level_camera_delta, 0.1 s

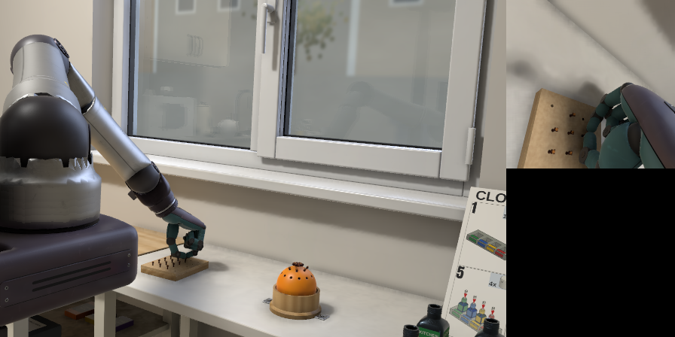R -139 385 1277, 11 98 -14, 79 0 61, 0, tips 18 38 107, 20 53 108, 7 44 66, -10 41 58, -21 40 53. Base. Camera 410, 1 12 99, 100 -5 0

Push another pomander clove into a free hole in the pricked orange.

R504480496499497498500t500504498i500496498m500501498r499501499l500501499 B500500500
